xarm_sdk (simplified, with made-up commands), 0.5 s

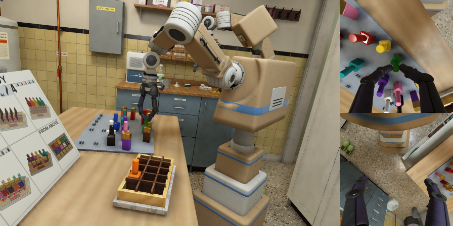R 279 50 1140, 0 0 -100, 0 100 0, 126, tips 0 -74 146, 0 74 147. L 240 470 943, 0 0 -100, -100 -7 0, 14, tips 0 14 146, 0 -16 147. Base. Camera -418 1071 1223, 64 -72 -27, -73 -68 10
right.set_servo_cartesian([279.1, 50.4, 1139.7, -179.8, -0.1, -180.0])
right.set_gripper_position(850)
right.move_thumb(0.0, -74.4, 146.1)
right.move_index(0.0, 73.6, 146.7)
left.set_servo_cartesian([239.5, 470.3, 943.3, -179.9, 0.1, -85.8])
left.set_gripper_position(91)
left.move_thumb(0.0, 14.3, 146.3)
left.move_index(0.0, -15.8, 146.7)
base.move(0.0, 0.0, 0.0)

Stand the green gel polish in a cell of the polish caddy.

right.set_servo_cartesian([279.2, 50.2, 1139.6, -179.9, -0.1, -180.0])
left.set_servo_cartesian([225.4, 483.9, 996.4, -179.9, 0.0, -87.3])
left.set_gripper_position(0)
left.move_thumb(0.0, -1.7, 138.2)
left.move_index(0.0, 8.1, 134.9)
